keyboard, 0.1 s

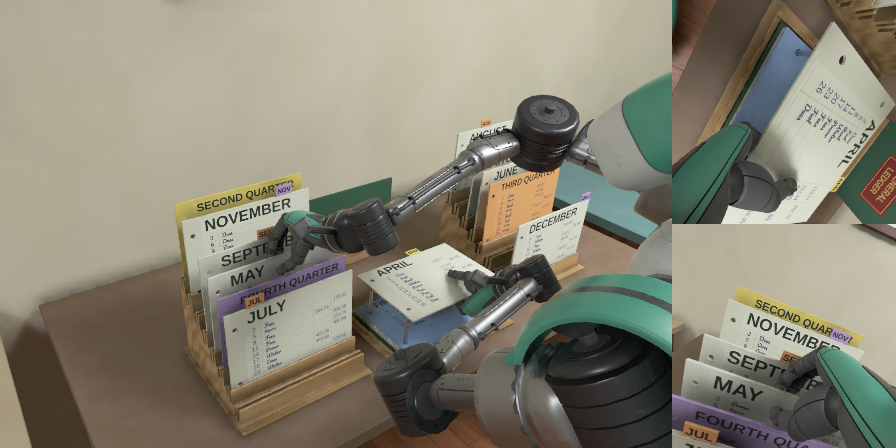R -84 514 800, -45 88 15, -43 -36 83, 11, tips 15 35 124, 23 61 126, 6 61 125, -10 40 66, -21 40 59. L 243 640 950, -35 7 93, 20 -97 15, 0, tips 15 -40 124, 21 -54 126, 4 -51 124, -12 -48 121, -28 -50 110. Base. Camera 738, 1 48 88, 100 -2 0

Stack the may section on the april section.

R> x4 thumb 0 2 0 middle 1 0 1 L> f4
